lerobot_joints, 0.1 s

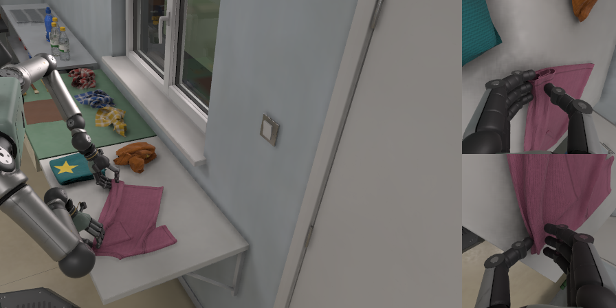R joints 43 30 -110 125 20 -102 100, 336 -69 794, 51 -14 -85, 82 -21 53, 19, tips 0 -19 144, 23 17 146, 0 18 146, -23 13 146. L joints 71 74 -122 124 -9 -39 -87, 431 287 794, 51 -14 -85, 82 -21 53, 19, tips 0 17 144, 23 -15 145, 0 -19 146, -23 -16 146. Torso joints 766. Base. Camera 321 -1327 2049, 31 77 -55, 95 -29 12
{"right_j1.pos": 43.4, "right_j2.pos": 29.9, "right_j3.pos": -110.5, "right_j4.pos": 125.2, "right_j5.pos": 19.9, "right_j6.pos": -101.7, "right_j7.pos": 100.3, "right_grip.pos": 15, "right_thumb_x.pos": 0.0, "right_thumb_y.pos": -19.0, "right_thumb_z.pos": 143.8, "right_index_x.pos": 23.0, "right_index_y.pos": 17.2, "right_index_z.pos": 145.9, "right_middle_x.pos": 0.0, "right_middle_y.pos": 17.6, "right_middle_z.pos": 146.1, "right_ring_x.pos": -23.0, "right_ring_y.pos": 13.3, "right_ring_z.pos": 145.6, "left_j1.pos": 70.7, "left_j2.pos": 73.5, "left_j3.pos": -122.2, "left_j4.pos": 124.4, "left_j5.pos": -8.9, "left_j6.pos": -39.0, "left_j7.pos": -87.0, "left_grip.pos": 15, "left_thumb_x.pos": 0.0, "left_thumb_y.pos": 17.4, "left_thumb_z.pos": 143.8, "left_index_x.pos": 23.0, "left_index_y.pos": -14.8, "left_index_z.pos": 145.3, "left_middle_x.pos": 0.0, "left_middle_y.pos": -19.2, "left_middle_z.pos": 146.3, "left_ring_x.pos": -23.0, "left_ring_y.pos": -16.4, "left_ring_z.pos": 146.0, "t1.pos": 765.7, "forward.pos": 0.0, "left.pos": 0.0, "turn_left.pos": 0.0}

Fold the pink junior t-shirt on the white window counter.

{"right_j1.pos": 43.4, "right_j2.pos": 29.9, "right_j3.pos": -110.5, "right_j4.pos": 125.2, "right_j5.pos": 19.9, "right_j6.pos": -101.6, "right_j7.pos": 100.3, "right_grip.pos": 28, "right_thumb_x.pos": 0.0, "right_thumb_y.pos": -27.0, "right_thumb_z.pos": 144.8, "right_index_x.pos": 23.0, "right_index_y.pos": 25.2, "right_index_z.pos": 146.9, "right_middle_x.pos": 0.0, "right_middle_y.pos": 25.5, "right_middle_z.pos": 146.5, "right_ring_x.pos": -23.0, "right_ring_y.pos": 25.3, "right_ring_z.pos": 146.6, "left_j1.pos": 70.7, "left_j2.pos": 73.5, "left_j3.pos": -122.2, "left_j4.pos": 124.5, "left_j5.pos": -8.9, "left_j6.pos": -39.0, "left_j7.pos": -87.0, "left_grip.pos": 29, "left_thumb_x.pos": 0.0, "left_thumb_y.pos": 27.4, "left_thumb_z.pos": 144.8, "left_index_x.pos": 23.0, "left_index_y.pos": -24.3, "left_index_z.pos": 146.4, "left_middle_x.pos": 0.0, "left_middle_y.pos": -25.2, "left_middle_z.pos": 146.3, "left_ring_x.pos": -23.0, "left_ring_y.pos": -25.5, "left_ring_z.pos": 146.0, "t1.pos": 765.7, "forward.pos": 0.0, "left.pos": 0.0, "turn_left.pos": 0.0}
